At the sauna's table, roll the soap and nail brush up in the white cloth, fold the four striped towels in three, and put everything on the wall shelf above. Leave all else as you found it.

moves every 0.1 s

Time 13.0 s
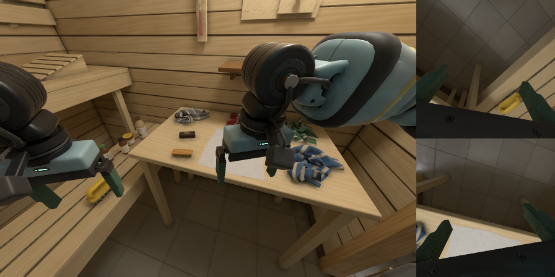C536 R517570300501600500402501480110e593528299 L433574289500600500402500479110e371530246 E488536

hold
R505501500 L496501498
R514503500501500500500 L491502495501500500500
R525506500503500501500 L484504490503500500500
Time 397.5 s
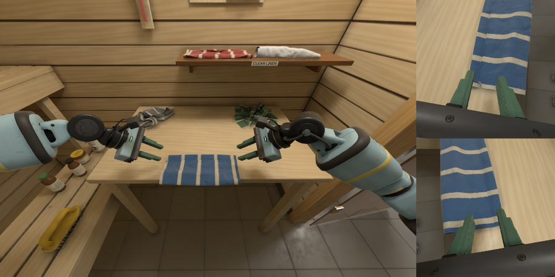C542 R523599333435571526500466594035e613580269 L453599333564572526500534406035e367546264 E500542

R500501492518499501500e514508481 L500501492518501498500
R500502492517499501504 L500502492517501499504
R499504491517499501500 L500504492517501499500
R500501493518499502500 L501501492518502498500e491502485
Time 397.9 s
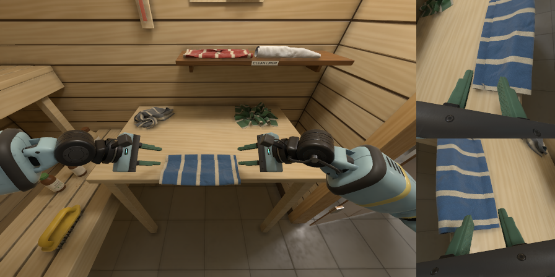C542 R523599329433561543499442582039e618583261 L453600329567561543499558418039e361547256 E500542

R499504491517499502500 L501504490517502498500e491505485
R499505491517499501504 L501504490517501498503e492516484
R500505490517499501500 L501505490517501499500e492525482
R500504490517499501500 L500505490517501499500e493527481
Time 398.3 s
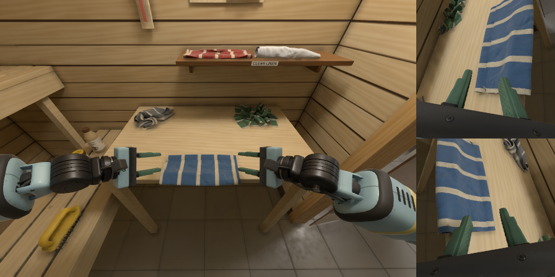C542 R522601325431547555500423564043e622587251 L454601325569547555499576436042e358553250 E500542

R500505490516499501500 L500505490516501499500e494529480
R500505490515499501500 L500504491516501499500e496529480
R500505489514499501504 L500505490515501499505e497526480
R500505489512500500500e498516478 L499505489513500500500
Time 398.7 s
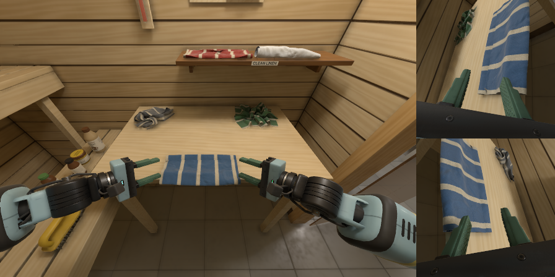C542 R522603320429532563500411546047e624592242 L454603320571533563500589454047e356565241 E500542

R500506489511500500500e495519477 L500505489511500500500
R500506489511500500503e494519476 L500506489511500500503
R500506489510501500500e494518475 L500506488511500500500
R501507488510501499500e493517475 L500507488510499500500
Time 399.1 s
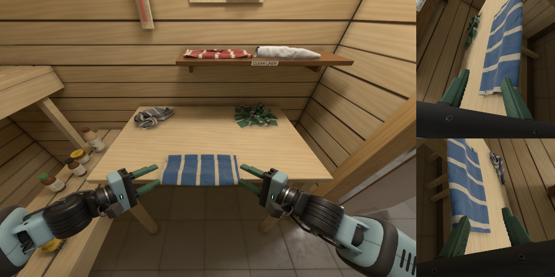C542 R522605315430522568501405531050e622600232 L454605315571522567500595469050e356575232 E500542

R501507488510500499500e492517474 L499507489510499500500
R501509489510500500500e489518472 L500508489511500500500
R501511490512501500500e486519469 L499511490513500500500
R501514491514501500503e483519468 L498514491514499500503
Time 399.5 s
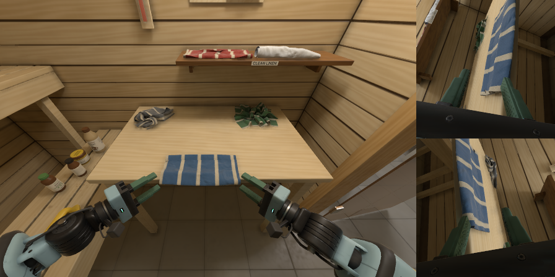C542 R523609310430510571500401514050e618607220 L454609310570510570500599486050e360589220 E500542

R501519494514501500500e481519471 L497520494514498500500
R502524498513503500500 L497524498513497500500e538546463
R502524500510503499500 L497524499510497500500
R502519499507502499500 L498518500507497500500
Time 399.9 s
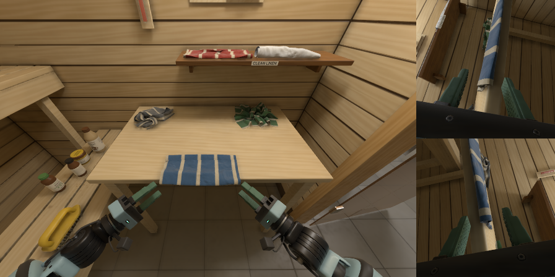C542 R523618309433498574500400497053e610614210 L452618309568498574500600503053e375608204 E500542

R501511499 L500511500
L500504500501500500500
hold
hold
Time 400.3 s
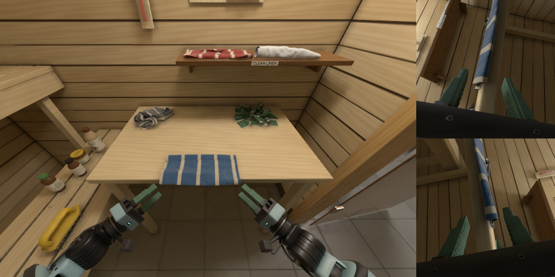C542 R524620309433497574500400495053e609615208 L452620309567496574500600505053e379611202 E500542

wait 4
L500499501
hold
hold
hold
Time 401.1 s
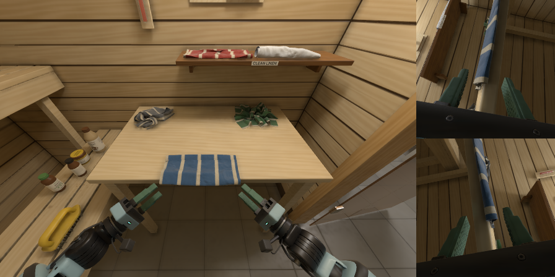C542 R524620309433497574500400495053e609615208 L452620309567496574500600505053e379611202 E500542

R495499508500501501497 L506499506500499500497
R490498515500502501500 L511498513499498500493
R490498516499502500496 L512499515499497500500
R492499512499502500486 L509499512499497500490
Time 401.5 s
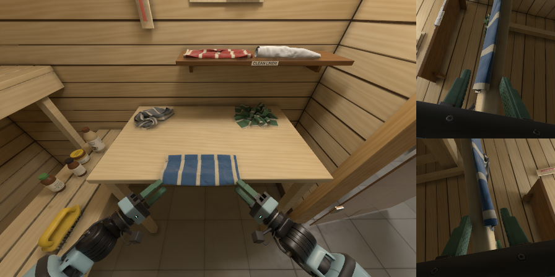C542 R520619314435497576500400496039e605618212 L456619314565497576500600504039e380613207 E500542

R494499508499502500500 L506499507499498500500
R496500506498502500487e489506500 L503500506498499500487
R498500504e491505499 L502501504498499500500
R499501502499501500477 L501500503499499500477
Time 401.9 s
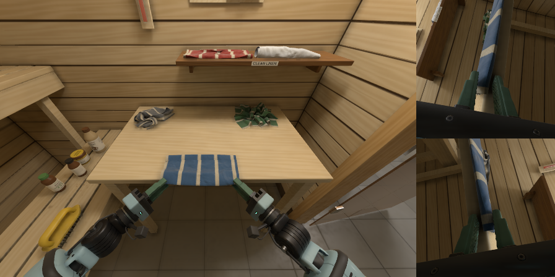C542 R518619317437498577500400498016e600621212 L458620317563499578500600502016e380613210 E500542

R499501500498500500500 L501501501498499500500
R500501500498500500500
L500500500499500500500
L500500500
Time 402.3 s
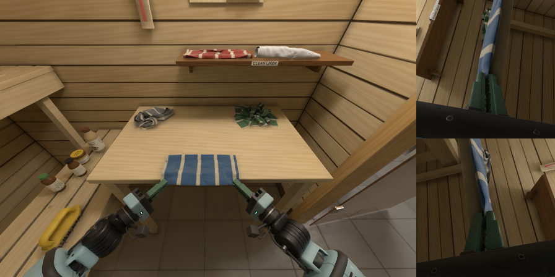C542 R518619317437499578501400499004e599621212 L458620317563500578500600500004e380613211 E500542

hold
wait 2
R500498500498500500500 L500496500499500500500
R500493499496500499500e494503496 L500491500497500500500
R499486500494500499500 L500485500496500500500
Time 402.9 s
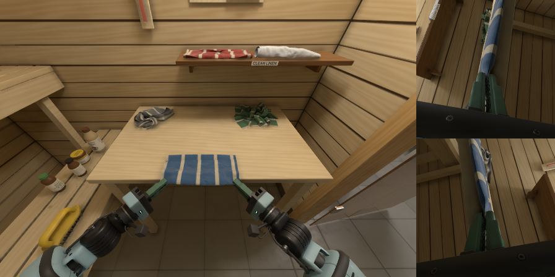C542 R518618317437501578500400502004e598622212 L458618317563502578500600498004e377610213 E500542

R499482500493500500500 L500480501494501499500
R500479503489500500500 L500477503490501499500e475471526
R500478506486500500500 L500477506486500500500e475465532
R501476511485500500500 L500477510485500501500
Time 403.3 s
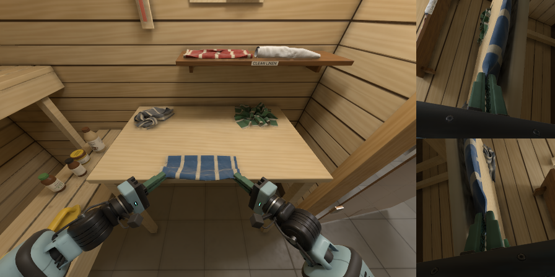C542 R518609318437513576499401517004e594624214 L458609318563512577501599484004e367599224 E500542

R501475514484501501500 L500476514484500500500
R500474517484500501500 L500475517484500500500e488463538
R500473518484500500500 L500473517484500500500e493466534
R500470516486500500500 L500470516486501500500
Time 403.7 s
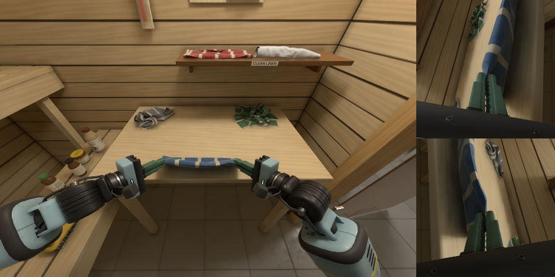C542 R518598325437530571500408539004e589624232 L458598325563530572500592462004e362583240 E500542

R501468514488500500500 L500467514488501500500
R501465513491500500500 L502464512491500500500
R502462513494500500500e493482544 L503461511494500500500
R502460512495500500500e492479542 L503459511495500499500
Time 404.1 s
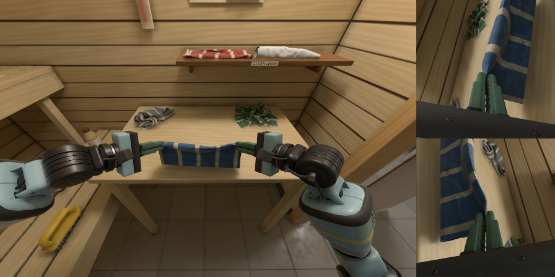C542 R519583331437540567500414551004e587617253 L458583331563539567499586450004e362573250 E500542

R501458512495500500500e494475542 L502457512495500499500
R502456512496500500500e495470541 L502455511496500500500
R502456512496500500500e494468539 L503455511496500500500
R502455511496500501500e493465537 L503455511496500500500
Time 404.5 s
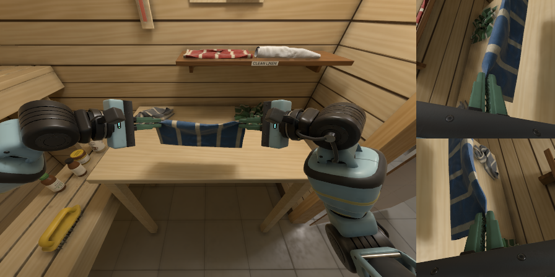C542 R520565336437544564499418557004e584604270 L459564336563544564500583444004e365565259 E500542

R503455512495500501500e493463534 L503456512495500500500
R503456513496500500500e493461531 L503457513496500500500
R502457514497500500500e493461527 L503457513497500499500
R502459514498500500500e493462523 L502458514
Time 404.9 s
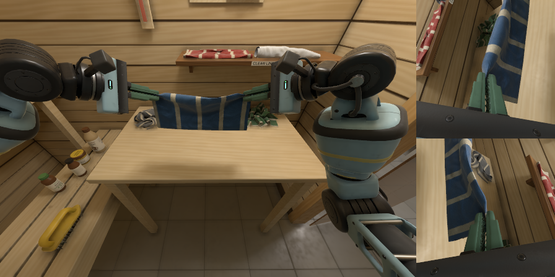C542 R521546342437548561500421562004e581588284 L461545341563547562500579439004e371557269 E500542

R503459515e494463520 L502458515499500500500
R503459516e494463517 L503459516
R502459517e493462515 L504459517
R502459518500500501500e493461513 L503459517
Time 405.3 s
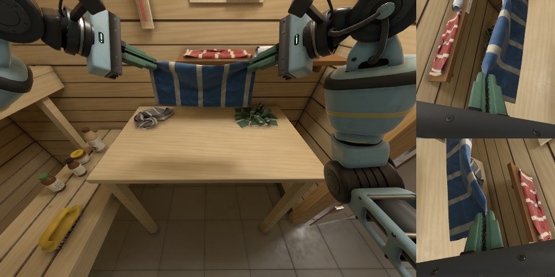C542 R522528349437549561499422562004e578571292 L462527348563548561500579438004e379547277 E500542

R503460518e492460511 L503459517
R503460518 L503459518
R503460519 L503459519
R503460520 L503460520
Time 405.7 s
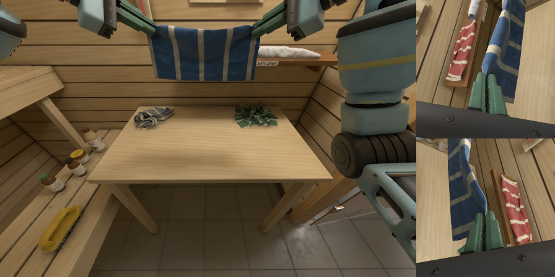C542 R523510357437549561500422562004e575553295 L463510356563548561500579438004e389536283 E500542

R503461519 L504461519
R502469515 L503469515
R502478511 L502478511
R501489507500500500500 L500489506
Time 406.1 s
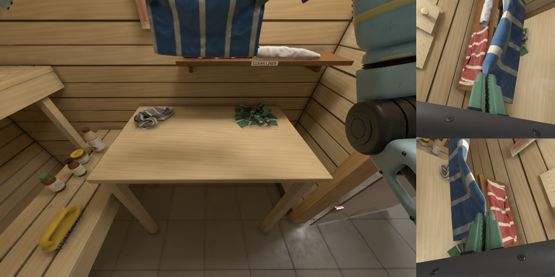C542 R524497364437549561500422562004e573537295 L464496363563548561500579438004e399526286 E500542

L500496502
hold
L500500500
hold
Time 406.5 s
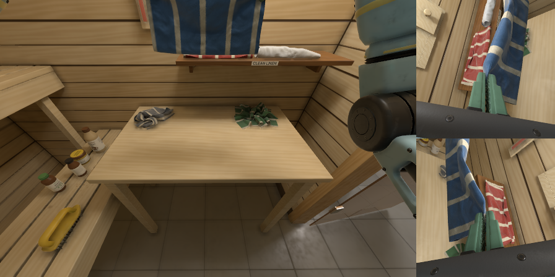C542 R524496365437549561500422562004e572536295 L464495364563548561500579439004e400525286 E500542

hold
hold
L499501500
hold
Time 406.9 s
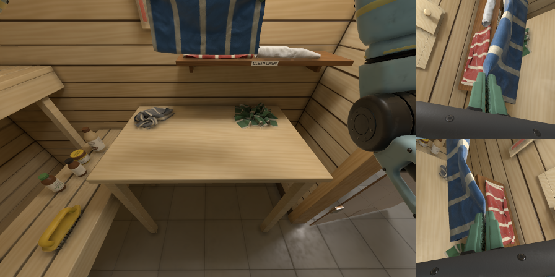C542 R524496365437549561500422562004e572536295 L464495364563548561500579439004e400525286 E500542

hold
hold
hold
hold
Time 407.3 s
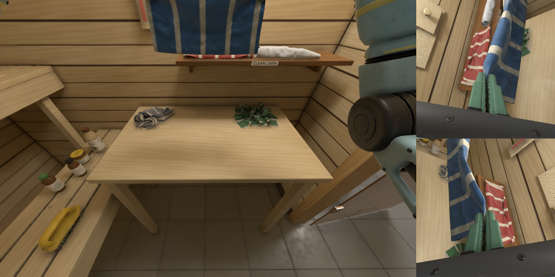C542 R524496365437549561500422562004e572536295 L464495364563548561500579439004e400525286 E500542

hold
hold
B503500500
B511498500
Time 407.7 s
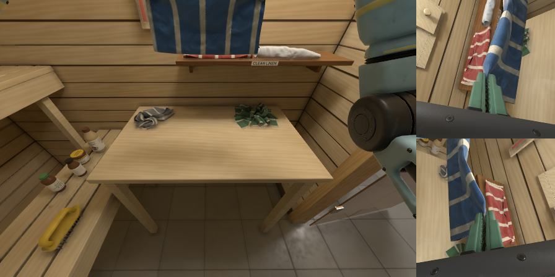C542 R524496365437549561500422562004e572536296 L464495364563548561500579439004e400525287 E500542

B524495500
R501502504 B538493500
B549491500
B556490500
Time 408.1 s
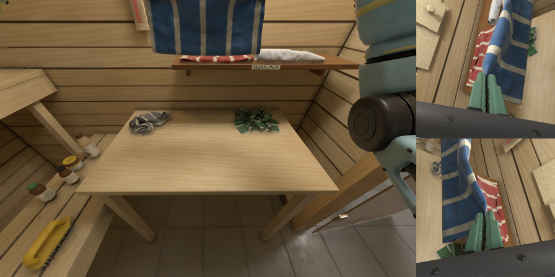C542 R524496365437549561500422562004e572536296 L464495364563548562500579439004e400525287 E500542

B560489500
B561489500
B559489501
B553490501
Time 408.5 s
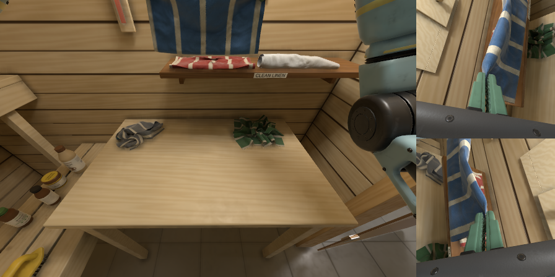C542 R524496365437549561500422562004e572536295 L464495364563548561500579438004e400525286 E500542

B544492500
B533494500
B520496500
B508498500
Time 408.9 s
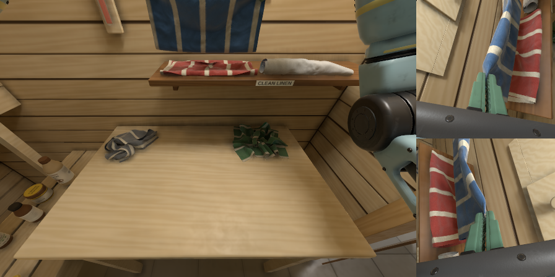C542 R524496365437549561500422563004e572536294 L464496364563548561500579438004e400525286 E500542

hold
hold
hold
hold
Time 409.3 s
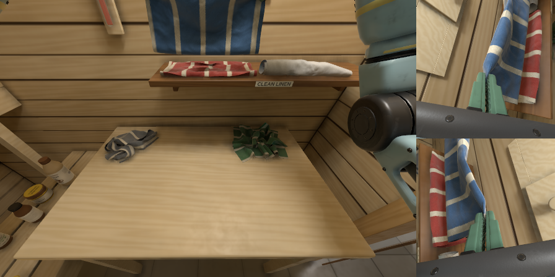C542 R524496365437548561500422562004e573536295 L464495364563548562500579439004e400525287 E500542

hold
hold
hold
R500500501 L500500501
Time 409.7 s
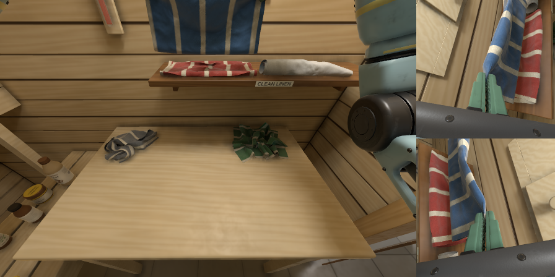C542 R524496365437549561500422562004e572536295 L464495364563548561500579439004e400525286 E500542

R501501508 L501501509
R502502516 L502503517
R503504525 L503505526
R503505530 L503506533
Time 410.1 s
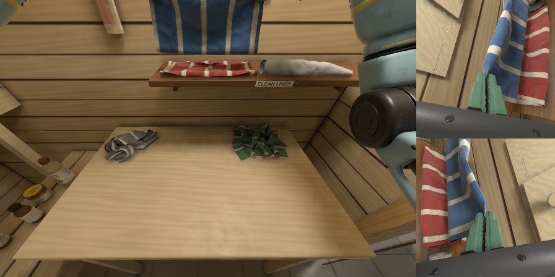C542 R525497371437549561500422562004e571533295 L465496370563548561500579438004e405524288 E500542

R502506530501500500500 L503506533
R502507526 L502507528
R501508522 L501508523
R500508519 L500508520
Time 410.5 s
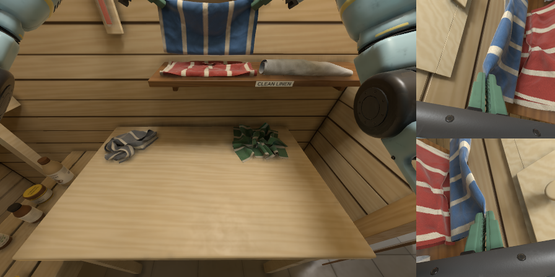C542 R526500383437548561500421562004e568526294 L466500383563548561500579438004e416520290 E500542

R500509517 L500509518
R499510516 L500510516
R499510513 L500510513
R500511509 L500510509
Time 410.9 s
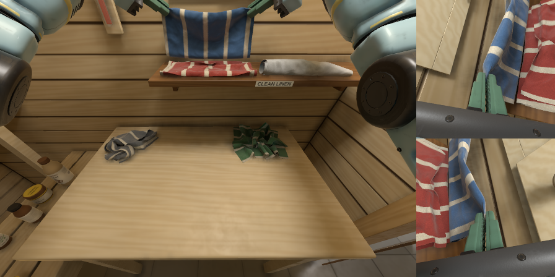C542 R526504390437548561500421562004e564521292 L466504390563548561500579438004e424517290 E500542

R500511505 L500511505
R500512502 L500512502
R501512499 L499512499
R501513497 L499512497
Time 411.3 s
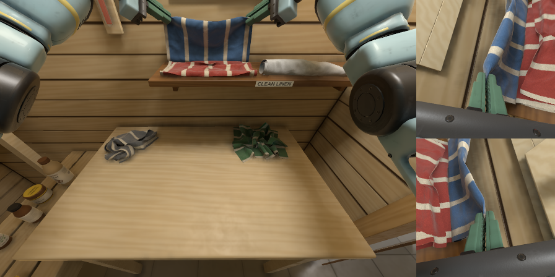C542 R526509391437548561500421562004e565527294 L466509391563548562500579439004e421522292 E500542

R501510496 L500511496
R500507496 L500508495
R500504497
L500501499
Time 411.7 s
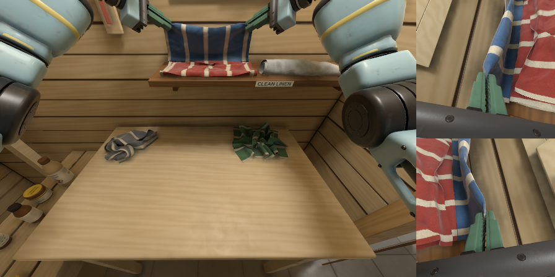C542 R526512389437548561500421561004e568533295 L466512389563548562500579439004e416528292 E500542

hold
hold
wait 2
R500500499 L500500499
hold
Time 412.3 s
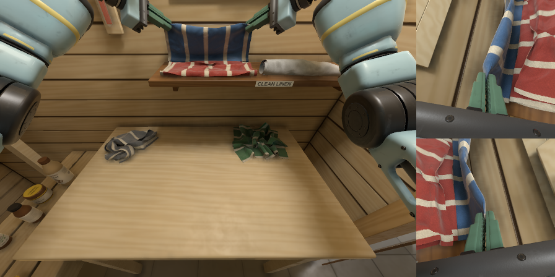C542 R526512389437548561500421562004e568534295 L466512389563548561500579439004e416528293 E500542

hold
L500500500
hold
R500499499 L500500499
R500500496 L500501496
R501503491e503517502 L499503491e484507498
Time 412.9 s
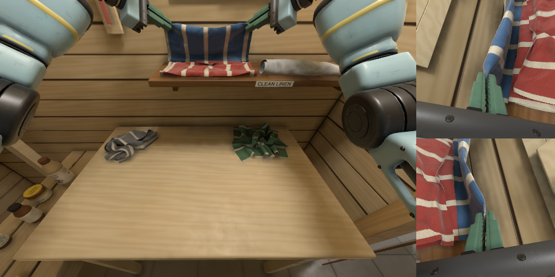C542 R526512388437548561500421562004e569535295 L466512388563548561500579439004e415528292 E500542

R501506486501500501500 L499505486
R501507482 L499507482501501500500
R501509480501500500500 L499510480
R501510480 L500510480501500499500
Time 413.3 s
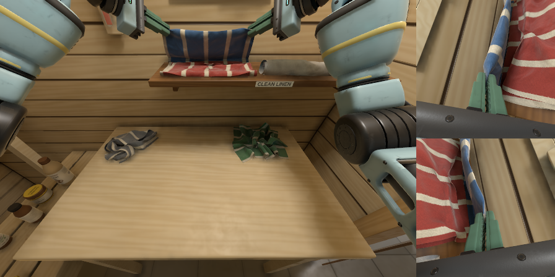C542 R526515381437547562500420560004e573547296 L465516381563547562500580440004e405535291 E500542

R500512481501500500500 L500512481
R501512483 L500513482501500500500
R500514484501500500500 L500514483
R500515484501500500500 L500515484501501500500
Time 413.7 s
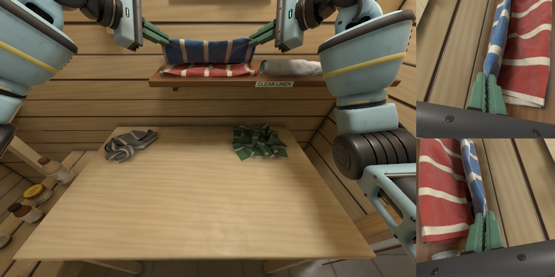C542 R526521373437545563501419559004e577557295 L465521373563546563500581441004e396542288 E500542

R500516484502500500500 L500516485502501500500
R500515485 L500516485502500500500
R500516486502500500500e505524494 L500516485503500500500e483512490
R500516486503500500500e504525493 L500515486503500500500
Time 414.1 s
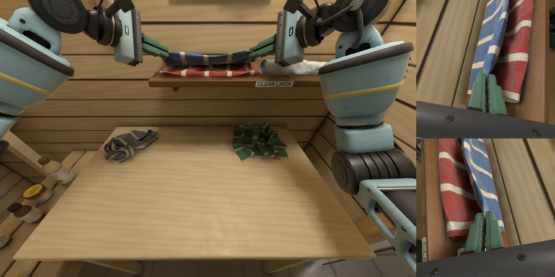C542 R526527367437543565501417556004e580568292 L465528367563543565500583444004e389549284 E500542

R500514489503500500500 L500514489502500500500
R500509492502500500500 L500510492502500500500
R500506496 L500506496
hold
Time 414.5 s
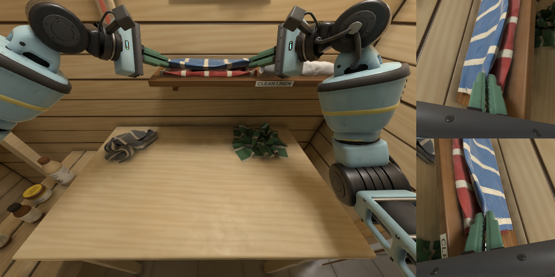C542 R526532363437541566501415553004e582574290 L465532363563541566500585447004e385552282 E500542

hold
hold
R500500500501500500515 L500500500500500500515
hold
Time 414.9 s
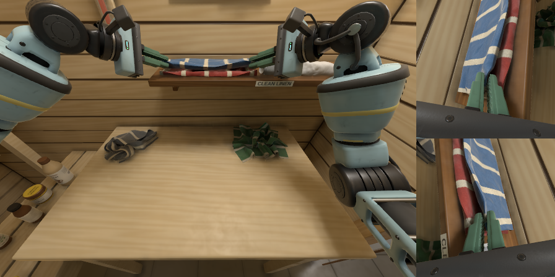C542 R526532363437541566501415553007e582574290 L465532363563541566500585447007e385552282 E500542

hold
hold
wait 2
R502499496 L496498496
R504498491 L492497491500500500503
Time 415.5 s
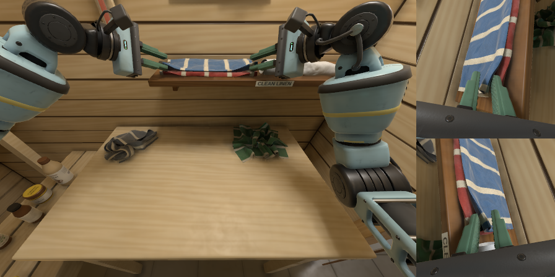C542 R527532362437540566501415553019e582574289 L464531362563541566500585447019e385552281 E500542

R506497486 L489495486
R507497482500500500503 L488495483
R507497479 L487495481
R506498479499500500503 L489497481
